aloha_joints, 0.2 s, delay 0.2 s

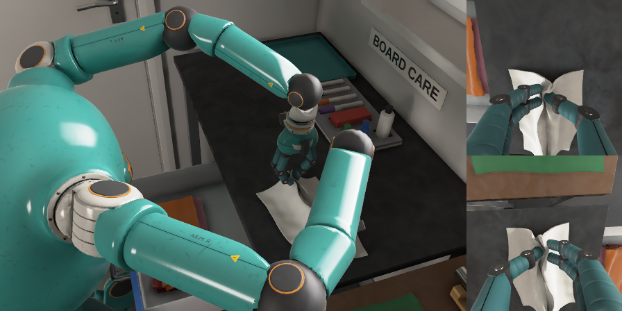R joints 98 89 -62 107 99 -90 -128, 493 -332 869, 0 0 -100, -99 17 1, 3, tips 0 -10 143, 12 11 145, -12 10 145. L joints 142 12 -107 55 -52 76 54, 520 -149 866, -1 0 -100, 99 -17 -1, 2, tips 0 8 143, 12 -11 145, -12 -10 145. Torso joints 357. Base. Camera 56 -749 1622, 34 65 -68, 89 -46 -1
[2.476, 0.205, -1.863, 0.963, -0.915, 1.324, 0.945, 0.01, 0.000, 0.008, 0.143, 0.012, -0.011, 0.145, -0.012, -0.010, 0.145, 1.718, 1.561, -1.088, 1.868, 1.724, -1.576, -2.232, 0.03, 0.000, -0.010, 0.143, 0.012, 0.011, 0.145, -0.012, 0.010, 0.145, 0.357, 0.000, 0.000, 0.000]

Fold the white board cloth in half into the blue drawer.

[2.533, 0.244, -1.834, 0.986, -0.892, 1.378, 0.950, 0.00, 0.000, -0.007, 0.134, 0.012, 0.003, 0.139, -0.012, 0.003, 0.139, 1.816, 1.577, -1.093, 1.873, 1.783, -1.650, -2.214, 0.00, 0.000, 0.008, 0.134, 0.012, -0.003, 0.139, -0.012, -0.003, 0.139, 0.358, 0.000, 0.000, 0.000]
